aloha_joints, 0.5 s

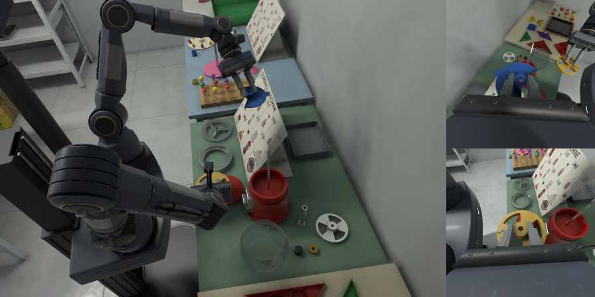R joints 3 12 -12 133 50 46 45, 334 -113 295, 14 76 -64, 98 -19 0, 29. L joints -7 25 -10 85 38 65 84, 534 101 433, 16 -75 -64, -98 -21 0, 27. Torso joints 578. Base. Camera 299 -638 1050, 11 65 -75, 96 -27 -10
[-0.127, 0.441, -0.176, 1.486, 0.660, 1.137, 1.465, 0.24, 0.048, 0.216, -0.210, 2.329, 0.877, 0.803, 0.787, 0.26, 0.578, 0.000, 0.000, 0.000]

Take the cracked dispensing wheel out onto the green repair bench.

[-0.127, 0.440, -0.175, 1.488, 0.660, 1.136, 1.463, 0.00, 0.281, 0.650, -0.163, 2.367, 1.293, 0.654, 0.064, 0.00, 0.578, 0.000, 0.000, 0.000]
